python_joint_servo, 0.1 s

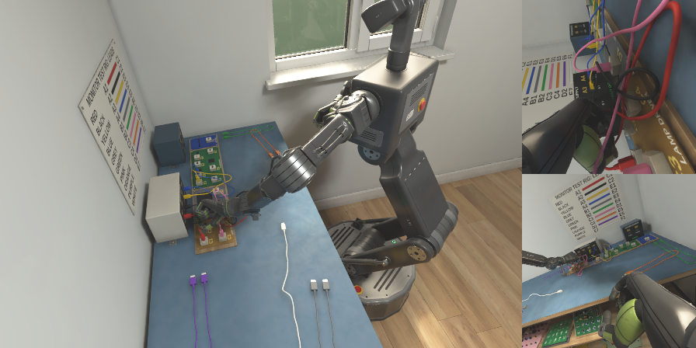R joints 6 36 -29 129 79 -58 29, 275 1 134, -49 72 -50, 82 57 0, 9, tips 18 30 106, 18 64 108, 7 43 74, -10 40 66, -21 39 59. L joints 65 98 -117 99 -40 -41 78, 344 672 53, 26 83 -50, -96 27 -6, 1, tips 17 -34 107, 19 -56 109, 7 -45 62, -10 -43 56, -22 -42 51. Torso joints 426. Base. Camera -378 1005 898, 56 -52 -65, -72 -68 -9
right.servo_j([0.113, 0.626, -0.500, 2.248, 1.377, -1.007, 0.501])
right.gripper.move(0.009)
right.move_thumb(0.018, 0.030, 0.106)
right.move_index(0.018, 0.064, 0.108)
right.move_middle(0.007, 0.043, 0.074)
right.move_ring(-0.010, 0.040, 0.066)
right.move_little(-0.021, 0.039, 0.059)
left.servo_j([1.140, 1.712, -2.039, 1.733, -0.692, -0.714, 1.354])
left.gripper.move(0.001)
left.move_thumb(0.017, -0.034, 0.107)
left.move_index(0.019, -0.056, 0.109)
left.move_middle(0.007, -0.045, 0.062)
left.move_ring(-0.010, -0.043, 0.056)
left.move_little(-0.022, -0.042, 0.051)
torso.move(0.426)
base.move(0.000, 0.000, 0.000)

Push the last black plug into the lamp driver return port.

right.servo_j([0.114, 0.625, -0.501, 2.247, 1.376, -1.007, 0.502])
right.move_thumb(0.017, 0.029, 0.106)
right.move_index(0.017, 0.064, 0.108)
left.servo_j([1.135, 1.700, -2.047, 1.721, -0.699, -0.722, 1.370])
left.gripper.move(0.000)
left.move_thumb(0.018, -0.043, 0.102)
left.move_index(0.020, -0.047, 0.104)
left.move_middle(0.007, -0.045, 0.063)
left.move_ring(-0.011, -0.044, 0.055)
